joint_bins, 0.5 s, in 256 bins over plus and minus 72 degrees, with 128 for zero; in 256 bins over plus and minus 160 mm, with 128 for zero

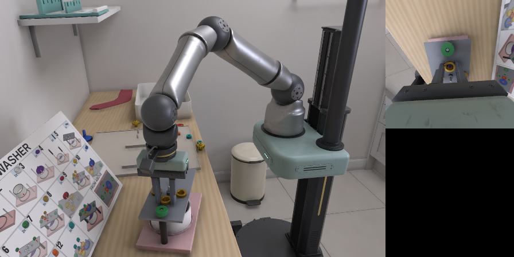R joints -15 51 46 77 -38 67 -10, 502 407 916, 0 0 -100, 97 -26 0, 27. Torso joints 487. Base. Camera 489 995 1372, -9 -90 -42, -99 11 -3

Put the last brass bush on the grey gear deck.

128 128 128 128 128 128 128 85 128 128 128 128
